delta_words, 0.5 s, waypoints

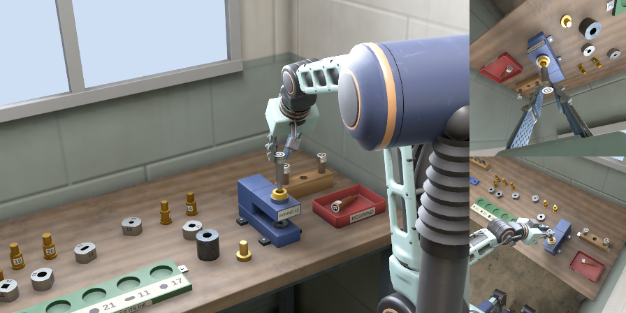R 77 625 1335, -14 81 57, -97 1 -25, 27. Base. Camera 862, -2 43 90, 100 4 0

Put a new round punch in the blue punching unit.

R left 1 down 11 away 1 tipaway 0 close 18 B500500500
